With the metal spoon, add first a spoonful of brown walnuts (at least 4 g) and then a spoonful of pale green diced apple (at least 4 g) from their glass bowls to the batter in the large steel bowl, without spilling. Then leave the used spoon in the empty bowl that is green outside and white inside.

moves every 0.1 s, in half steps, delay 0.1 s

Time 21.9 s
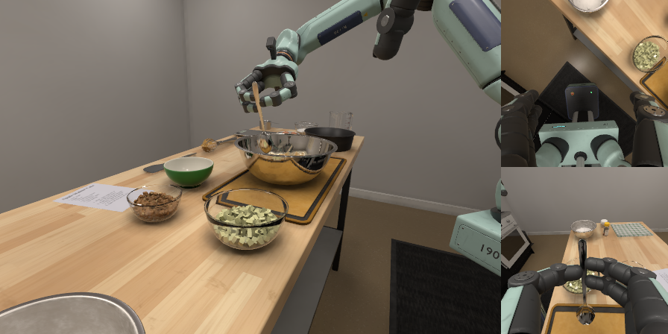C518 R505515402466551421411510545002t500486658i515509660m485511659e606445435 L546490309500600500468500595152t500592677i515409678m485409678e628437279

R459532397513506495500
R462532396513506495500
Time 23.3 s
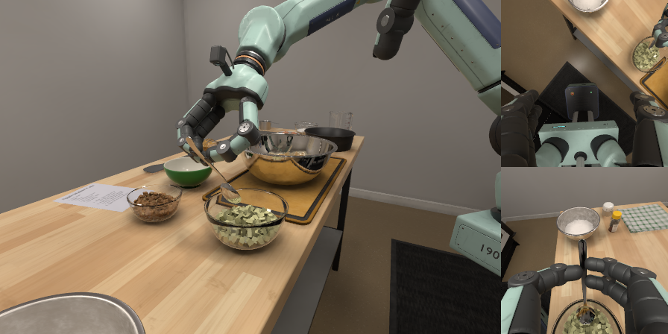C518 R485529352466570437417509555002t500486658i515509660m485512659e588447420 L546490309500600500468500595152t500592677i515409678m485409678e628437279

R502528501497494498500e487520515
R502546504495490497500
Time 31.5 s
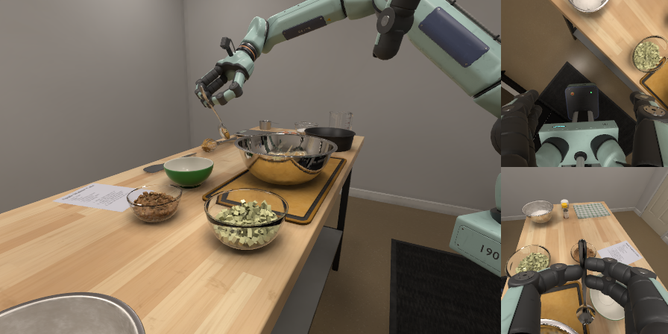C518 R470518433450568447426498567002t500486659i515509660m485512660e582458429 L546490309500600500468500595152t500592677i515409678m485409678e628437279

R411564478528514498500
R413564479528514498500
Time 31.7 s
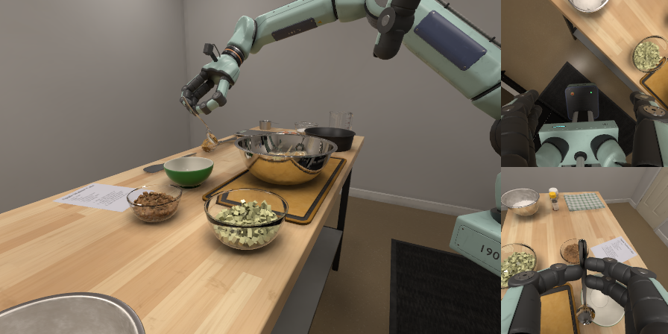C518 R461524431449574456429493570002t500486659i515509660m485512660e575462425 L546490309500600500468500595152t500592677i515409678m485409678e628437279

R419558481528512498500
R425552485527512499500
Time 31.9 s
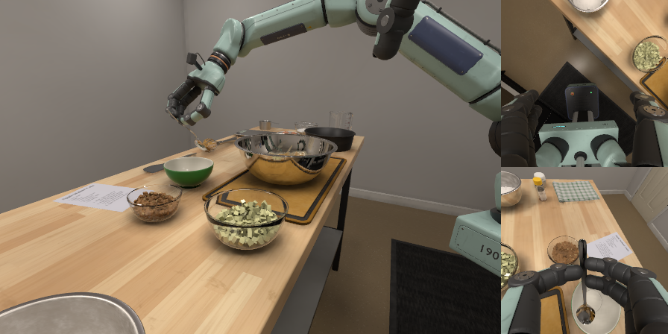C518 R452530429448578465432487572002t500486659i515509660m485512660e568467420 L546490309500600500468500595152t500592677i515409678m485409678e628437279

R445538491520508499500
R467524495513506499500
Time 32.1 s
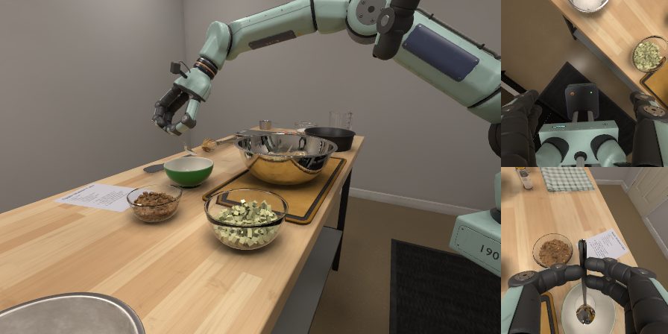C518 R444535428448581474434481573002t500486659i515509660m485512660e563472416 L546490309500600500468500595152t500592677i515409678m485409678e628437279

R486512500507504500500
Rt500503497i500499500
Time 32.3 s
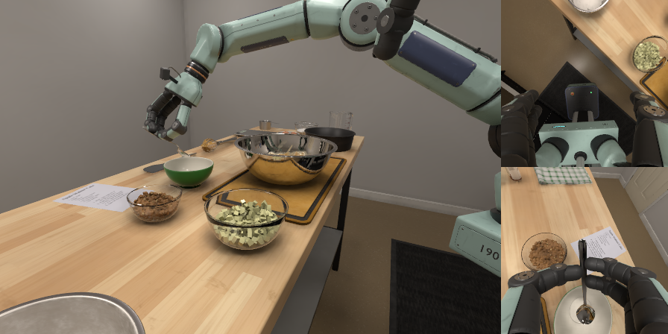C518 R442537427448582478435479573002t500486659i515509660m485512660e562473414 L546490309500600500468500595152t500592677i515409678m485409678e628437279

hold
hold
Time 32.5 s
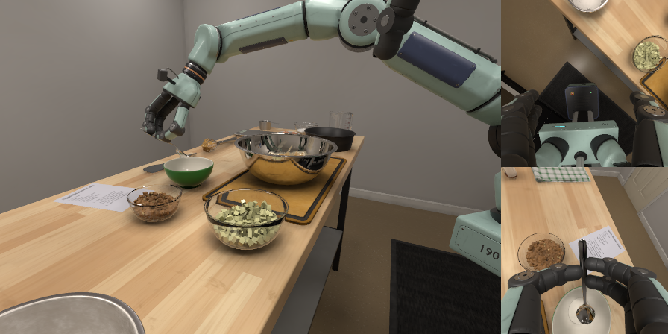C518 R441537427448582478435478573002t500486658i515510660m485512660e562473414 L546490309500600500468500595152t500592677i515409678m485409678e628437279

R502514501502500501500
R504528505
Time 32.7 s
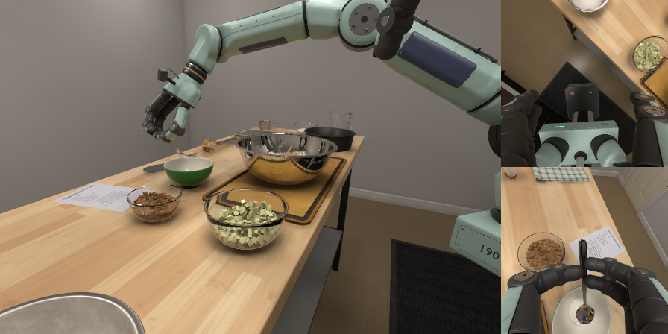C518 R441537427447582478436478573002t500486658i515510660m485512660e562473414 L546490309500600500468500595152t500592677i515409678m485409678e628437279

R505548506504502501500
R508562510506502499500
